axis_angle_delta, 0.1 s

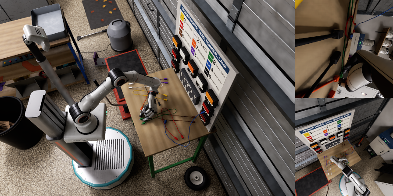R 472 85 17, -75 -43 -50, 50 -87 0, 9, tips 21 45 177, 22 88 178, 9 62 106, -14 57 94, -30 55 84. Base. Camera 557 -707 1564, -2 53 -85, 100 -5 -5

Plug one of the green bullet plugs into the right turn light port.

position: 0.0 0.0 -0.2; gripper: 0.1; thumb: 0.0 0.6 0.0; index: 0.0 -0.5 0.0; middle: 0.0 0.0 0.0; ring: 0.0 0.0 0.0; little: 0.0 0.0 0.0
